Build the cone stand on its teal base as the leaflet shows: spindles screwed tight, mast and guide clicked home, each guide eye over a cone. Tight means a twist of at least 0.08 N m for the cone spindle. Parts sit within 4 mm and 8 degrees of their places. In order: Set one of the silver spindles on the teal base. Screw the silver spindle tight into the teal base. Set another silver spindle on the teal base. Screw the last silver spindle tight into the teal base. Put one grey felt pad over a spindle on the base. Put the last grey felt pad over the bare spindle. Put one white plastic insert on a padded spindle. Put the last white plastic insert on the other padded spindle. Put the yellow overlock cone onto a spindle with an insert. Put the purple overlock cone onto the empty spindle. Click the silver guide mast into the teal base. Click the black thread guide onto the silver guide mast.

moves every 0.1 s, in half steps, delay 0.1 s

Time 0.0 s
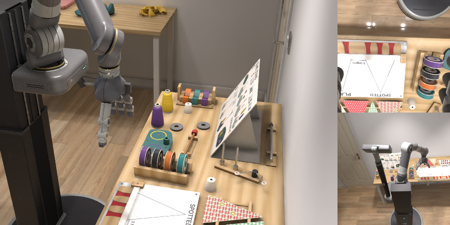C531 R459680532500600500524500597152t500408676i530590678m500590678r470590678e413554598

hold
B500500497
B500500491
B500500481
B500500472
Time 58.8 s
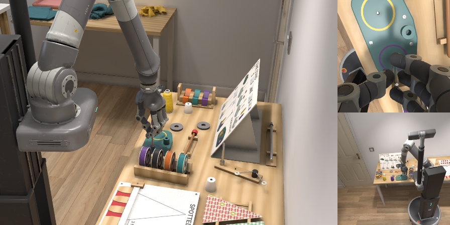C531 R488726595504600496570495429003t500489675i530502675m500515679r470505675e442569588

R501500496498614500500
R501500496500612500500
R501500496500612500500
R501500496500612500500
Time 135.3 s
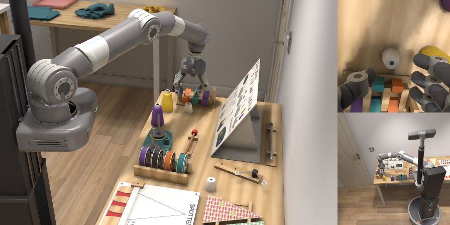C531 R529727678490599501401490511054t500461676i530538678m500538678r470538678e481624602

hold
hold
R498528500
R498556498
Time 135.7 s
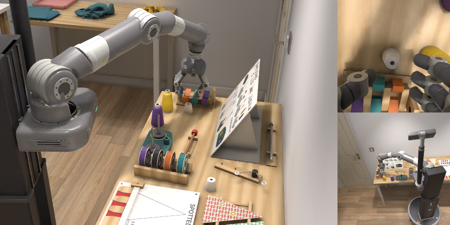C531 R528731677490599501401490511054t500461676i530538678m500538678r470538678e481625602

R500566498
R502558500500502500500
R498548498
R498534498
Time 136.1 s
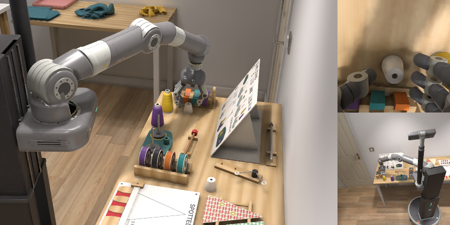C531 R528743677490599501401490512054t500461676i530538678m500538678r470538678e482635604

R500518500
hold
hold
Rt500504500i500496500m500496500r500496500
Rt500512500i500488500m500488500r500488500
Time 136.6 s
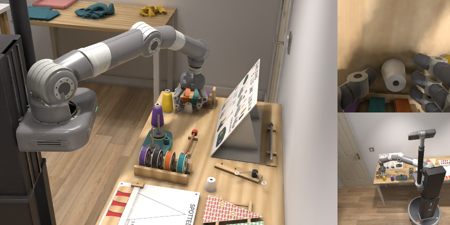C531 R529745677490599501401490512054t500461676i530538678m500538678r470538678e482636604

Rm500488500
Rt500512500i500488500m500488500r500488500
Rt500501500i500499500m500499500r500499500
Rt500503499i500499500m500498499r500499500
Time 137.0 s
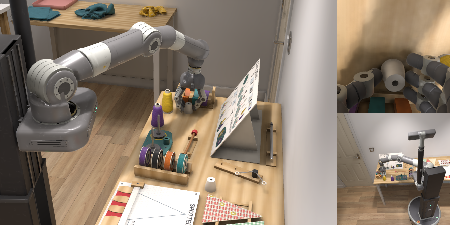C531 R529745677490599501401490512033t500471676i530526678m500528679r470526678e482636604

Rt500507497i500499499m500496498r500499499
Rt500510497i500497499m500494498r500496499
Ri500497499
Rt500508498i500497499m500492498r500496499
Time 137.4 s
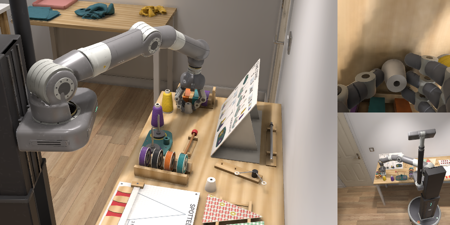C531 R529745677490599501401490512031t500475675i530523677m500529678r470523677e482636604

Ri500497499m500490498
hold
Rt500507498i500498500
R500496500m500489497r500499500
R500480500
R498460498
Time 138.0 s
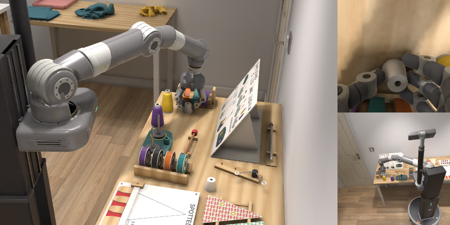C531 R529744677490599501401490512031t500475675i530521676m500529678r470521676e482635604

R497438493
R492424487
R486416473
R478416460e487394470
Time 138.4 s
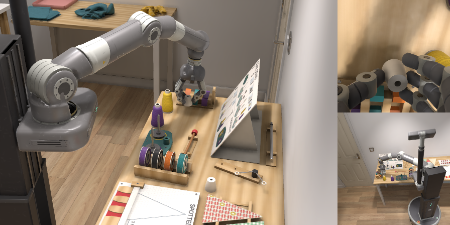C531 R527728674490600501401490512031t500475675i530521676m500529678r470520676e481618600

R470420447
R463430437
R458444431
R455454424
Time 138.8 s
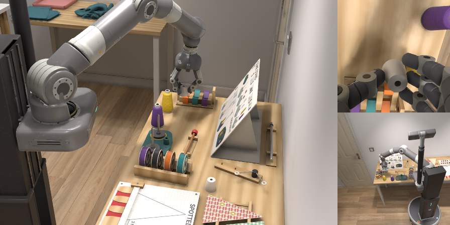C531 R520713663491600502401491512031t500475675i530521676m500529678r470520676e477594590

R452464419
R451470415
R449480415
R449488415
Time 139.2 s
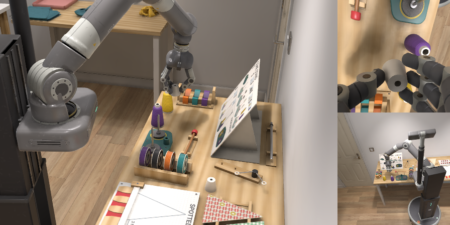C531 R508705643491600502401491512031t500475675i530521676m500529678r470520676e470577577

R451498415
R452506417e470460461
R459514429e476472472
R467520442e487484480
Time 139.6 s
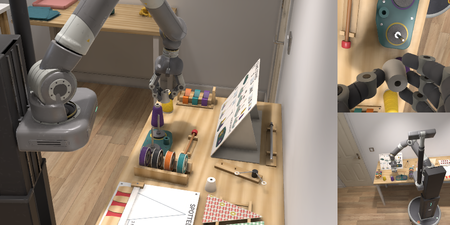C531 R499706627491600502401491512031t500475675i530521676m500529678r470520676e464567568

R477524464
R489524480
R497516493
hold
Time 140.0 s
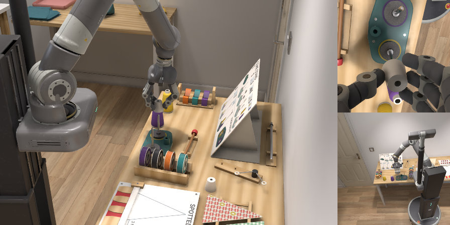C531 R495711620490599501401490512031t500475675i530521676m500529678r470520676e464567566

R500500500
hold
R500502500
R502520500501500506500
R504540499500500510500
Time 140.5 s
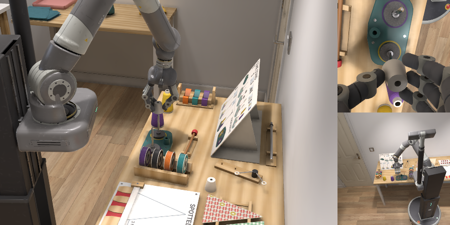C531 R495712620489599501401489512031t500475675i530521676m500529678r470520676e466569567

R504552499501500506500
R500556500
R498552500t500507499m500488497
R500546498
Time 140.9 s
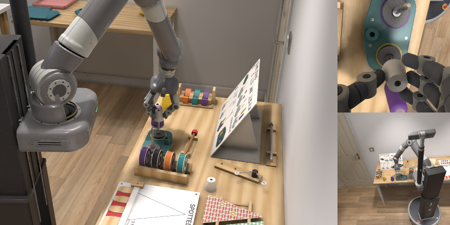C531 R495724620485599501402485512031t500475675i530521676m500529678r470520676e474576571

R500544498
R500542500
R500536500t500508498i500499500m500487497r500499500
R500528500
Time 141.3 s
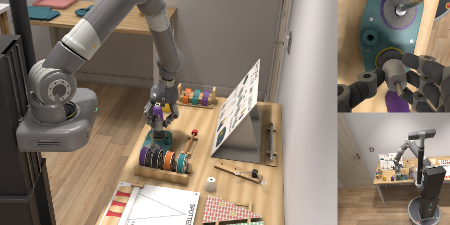C531 R495733620485599501402485512030t500475676i530521676m500528678r470520676e478582574

R498522498
R500518500t500506498i500499500m500490497r500499500e504510511
R500510500t500502499i500500501m500497499r500500501e501506508
Rt500499500i500501500m500501500r500501500e499502504
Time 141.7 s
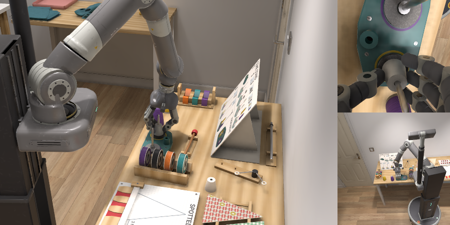C531 R495738620485599502402485512031t500475676i530520677m500529679r470519677e479584576

Rt500497500i500503500m500502500r500503500
Rt500496500i500504500m500503500r500504500
Rt500495500i500506500m500504500r500506500
Rt500489500i500513501m500509500r500513501
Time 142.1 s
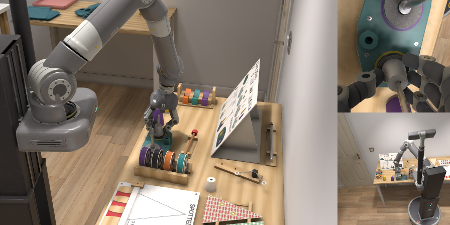C531 R495738620486599502402485512036t500472676i530523677m500532679r470522677e479584576

Rt500490500i500512501m500505499r500512501
Rr500510501
Ri500505501
hold
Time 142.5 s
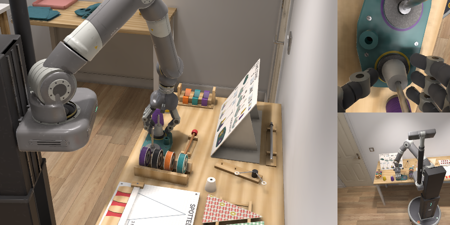C531 R495738620486599502402485512052t500462676i530535678m500537678r470536678e479584576

hold
hold
R500470500
R500440500
R498422498
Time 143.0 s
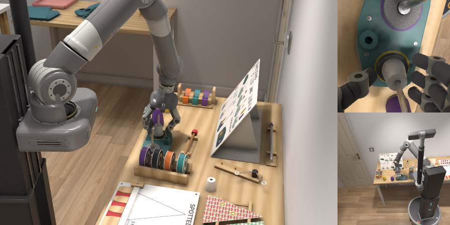C531 R495732620486599502402486512053t500461676i530536678m500537678r470536678e476580573

R499418496t500499500i500501500r500502500
R505422493
R511432482500504502500
R525442457500510502500e473466463
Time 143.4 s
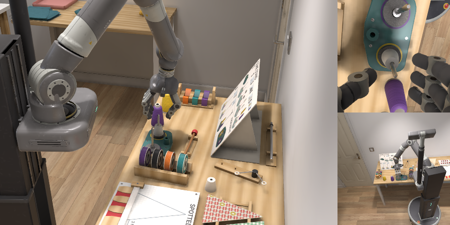C531 R496715617486599502402486513053t500461676i530537678m500537678r470537678e469570565

R539450435498514500500e476468458
R547460420498516500500e485474451
R551472411498518500500
R553482409498518500500
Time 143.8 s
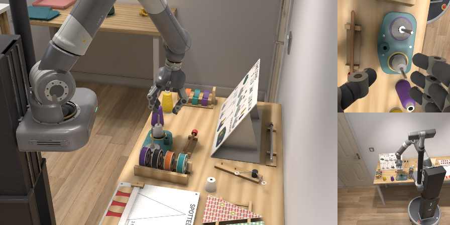C531 R506706601487599503404486525053t500461676i530537678m500537678r470538678e465564555

R555488409498518498500
R555496409498518498500
R555500409498518500500
R555504408498520500500
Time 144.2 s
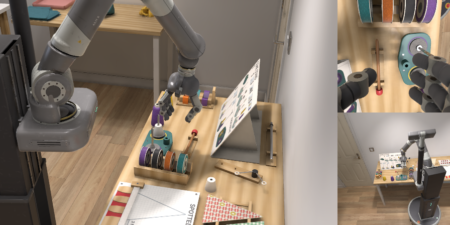C531 R517704583488599504408487536053t500461676i530537678m500537678r470538678e467563546

R555510409498520498500
R551516409498518498500e522512473
R553520409500518498500e526516474
R552528413500518498500
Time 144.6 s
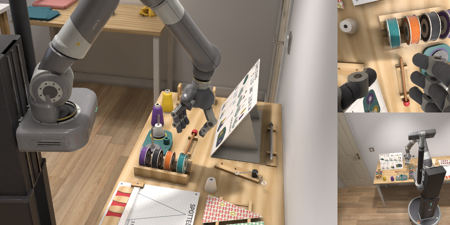C531 R529707563489599505414488550053t500461676i530537678m500537678r470538678e473566539

R550538415498518498500
R545548422498516498500
R539554433498514498500
R528556454498510498500
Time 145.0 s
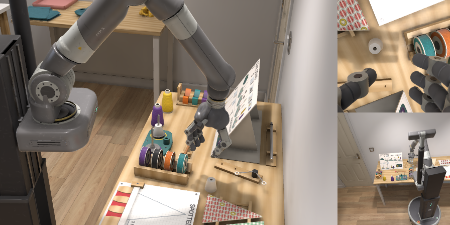C531 R539716545491599506421489560053t500461676i530537678m500537678r470538678e482574532

R517554472500506498500
R508540489
R501526496
R500512500
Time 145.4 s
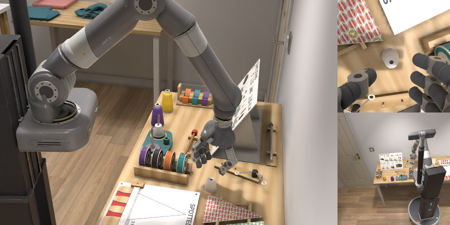C531 R543726539492599507424489564053t500461676i530537678m500537678r470538678e488580530

hold
hold
hold
R500526502
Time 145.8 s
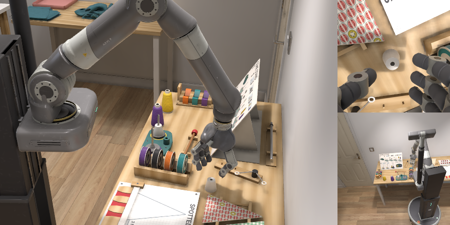C531 R543727539492599507423490563053t500461676i530537678m500537678r470538678e488580530

R500554502
R500564502
R500558500e529536509
R498546500e523530508
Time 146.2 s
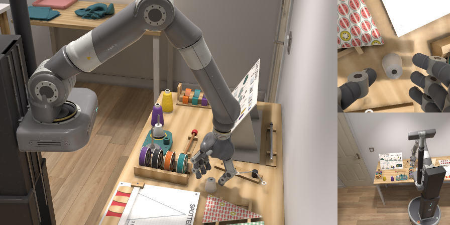C531 R543740539492599507423489563053t500461676i530537678m500537678r470538678e495588531

R500534500e514522502
R500518498e506512499
Re500502498
hold
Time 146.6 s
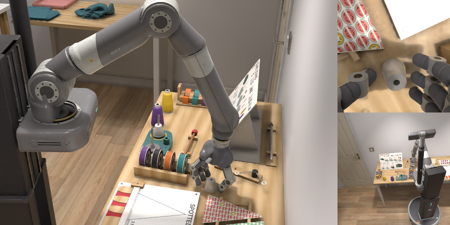C531 R543744540492599507423490564053t500461676i530537678m500537678r470538678e497591531

Rt500504500i500495500m500496500r500496500
Rt500512500i500487500m500488500r500488500
Rt500512500
R500500500t500512500i500488500m500488500r500488500
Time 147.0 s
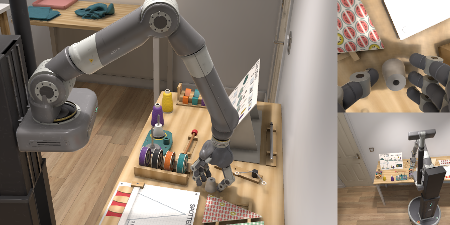C531 R543744540492599507423490563037t500469676i530527678m500528678r470529678e497591531

Rt500505500i500494500m500495500r500495500
Rt500499500i500495500m500501500r500495500
Rt500502499i500499499m500498499r500499500
Rt500507498i500498499m500495499r500498500
Rt500511497i500496499m500493499r500497499
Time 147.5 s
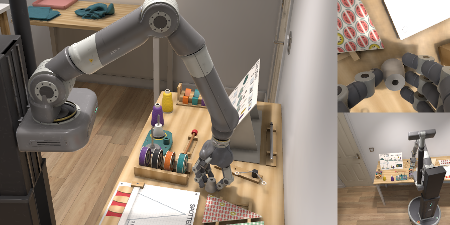C531 R543744540492599507423490563032t500471676i530521678m500527678r470523678e497591531

Rt500512496i500496498m500492498
Ri500496499m500491498r500497499
Rt500509497m500489497r500497499
hold
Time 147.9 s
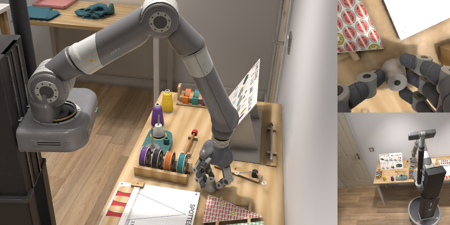C531 R543744540492599507423490563030t500475675i530517676m500528679r470520677e497591531

Rt500508498
hold
R500498500
R500480500
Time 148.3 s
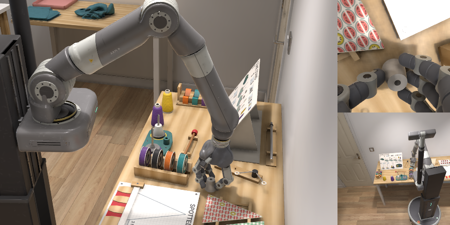C531 R543744540492599507423489563030t500475675i530516677m500528679r470518676e497591531

R498458500
R495436503
R491422509
R483414518
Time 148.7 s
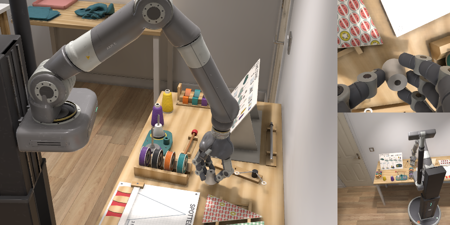C531 R541729541493599507423490564030t500475675i530516676m500528679r470518676e490582531

R473412528500498500500
R463416539
R454424549500496502500
R445438556500496502500
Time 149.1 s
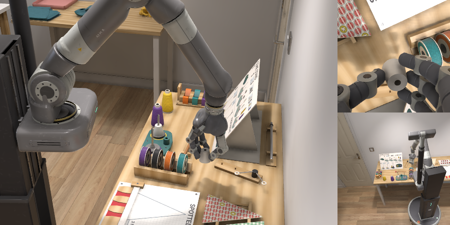C531 R534713549493600507422490562030t500475675i530516676m500528679r470518676e476568534

R440450561500496502500e442458531
R435462567500496502500i500499500m500487497
R432470570500496502500
R432480570500496502500
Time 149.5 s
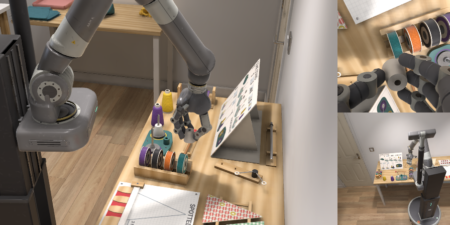C531 R520704563493600506420491560030t500475675i530515676m500528679r470518676e463560540

R430488570500496500500
R430496570500496500500
R430502572502496502500
R430512570502494502500
